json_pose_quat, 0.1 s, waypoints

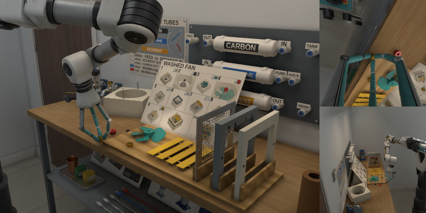R 273 -309 34, 23 -9 -97, 91 -34 24, 10, tips 0 -12 199, 8 6 199, -9 6 199. Base. Camera -600 -951 513, 86 39 -32, 41 -91 -1
{"arm": {"position": [0.273, -0.309, 0.034], "rotation": [0.100, 0.816, 0.565, 0.069], "gripper": 0.010, "thumb": [0.000, -0.012, 0.199], "index": [0.008, 0.006, 0.199], "middle": [-0.009, 0.006, 0.199]}, "base": [0.000, 0.000, 0.000]}

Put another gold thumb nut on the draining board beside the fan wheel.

{"arm": {"position": [0.296, -0.348, 0.041], "rotation": [-0.044, 0.821, 0.569, -0.025], "gripper": 0.000, "thumb": [0.000, -0.005, 0.197], "index": [0.004, -0.001, 0.196], "middle": [-0.005, 0.001, 0.197]}, "base": [0.000, 0.001, 0.000]}
